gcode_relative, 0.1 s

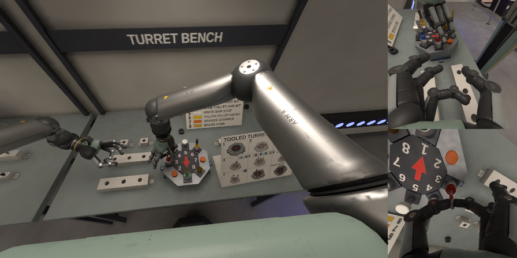R 463 105 158, -3 5 -100, -52 85 6, 2, tips 0 -11 129, 23 78 145, 0 8 130, -23 83 143. L 446 330 198, -22 -86 -46, -97 26 -1, 36, tips 0 28 145, 23 -51 147, 0 -26 146, -23 22 97. Base. Head -5 50. Camera 132 -3 751, 64 -6 -77, -9 -100 0

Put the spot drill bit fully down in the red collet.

T1 G91 G1 X0.2 Y-0.4 Z-2.6 A0.0 B0.0 C0.0 S0.0
T2 G91 G1 X0.0 Y0.0 Z0.0 A0.0 B0.0 C0.0 S36.2
